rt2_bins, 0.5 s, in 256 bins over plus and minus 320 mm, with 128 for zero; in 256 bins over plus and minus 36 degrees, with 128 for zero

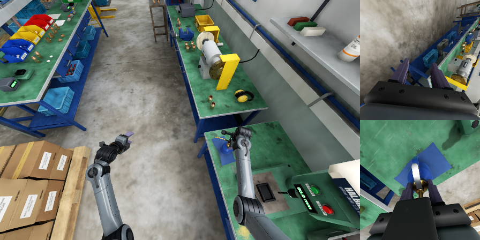R 499 -356 126, 0 -1 -100, -96 29 0, 39. L 512 322 236, 69 -12 -72, 66 -32 68, 55. Base. Head 0 60. Camera 226 0 959, 50 0 -87, 0 -100 0

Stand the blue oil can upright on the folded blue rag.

0 128 128 123 128 128 128 65 128 128 128 128 128 128 106 128 128 128 128 128
